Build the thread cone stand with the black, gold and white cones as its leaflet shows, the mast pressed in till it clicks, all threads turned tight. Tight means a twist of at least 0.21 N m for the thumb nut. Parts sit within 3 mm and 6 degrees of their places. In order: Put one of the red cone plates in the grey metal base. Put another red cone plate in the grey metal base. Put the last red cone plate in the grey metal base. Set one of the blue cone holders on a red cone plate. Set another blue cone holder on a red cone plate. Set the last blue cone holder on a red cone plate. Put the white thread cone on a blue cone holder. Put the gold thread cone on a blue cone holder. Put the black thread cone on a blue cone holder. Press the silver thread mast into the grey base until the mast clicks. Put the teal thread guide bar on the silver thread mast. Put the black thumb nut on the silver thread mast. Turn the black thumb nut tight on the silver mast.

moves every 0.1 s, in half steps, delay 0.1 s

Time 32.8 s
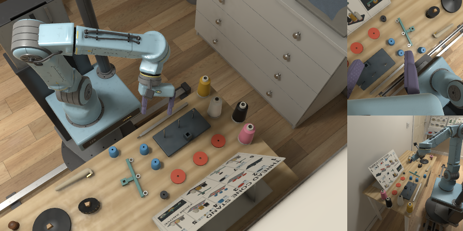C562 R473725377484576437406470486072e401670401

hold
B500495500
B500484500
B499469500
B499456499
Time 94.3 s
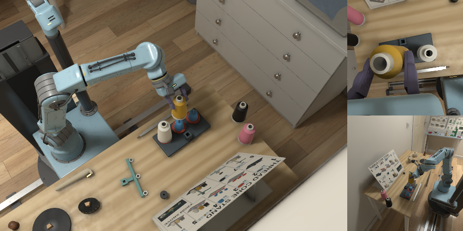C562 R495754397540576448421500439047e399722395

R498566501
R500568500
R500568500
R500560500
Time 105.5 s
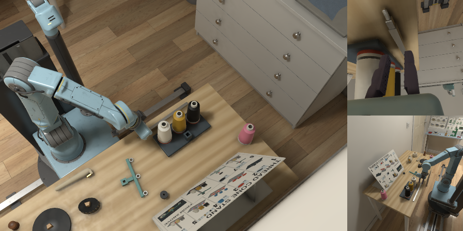C562 R465795400533591526438500579024e375717406

R501482509501500497500
R503464517
R503450531502500496500
R505448544504502495500
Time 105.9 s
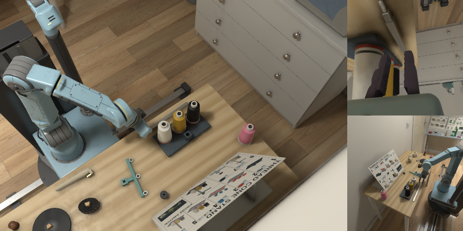C562 R465791402534590527438500579024e374717408

R505490542506502494500
R505544527506502494500
R503560512504500495500
R500544504502500496500
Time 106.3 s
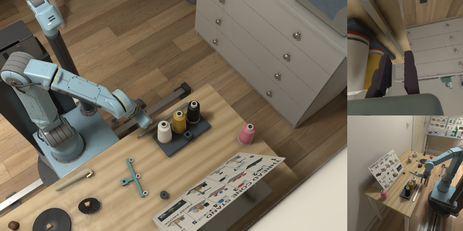C562 R467789410538588529439500579024e372717411

R500524500
R500508500
hold
hold
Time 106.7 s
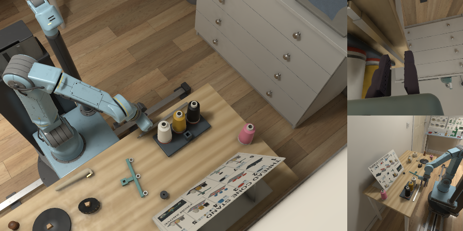C562 R467795411540587530439500579024e373717409

R484498501
R466496498498500504500
R456492478496498505500
R462492458496498505500
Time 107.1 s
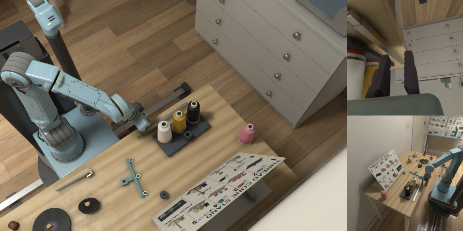C562 R463795411539587529439500579024e370717412

R493496452497498507500
R526502455495498508500
R536506475496498505500
R530506495
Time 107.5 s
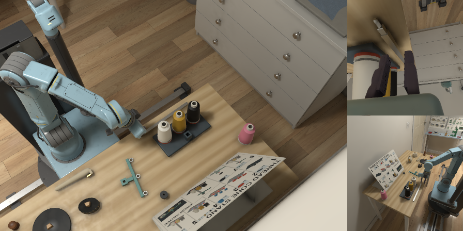C562 R461794401534590527438500578024e372717410

R517504501498500501500
hold
hold
hold
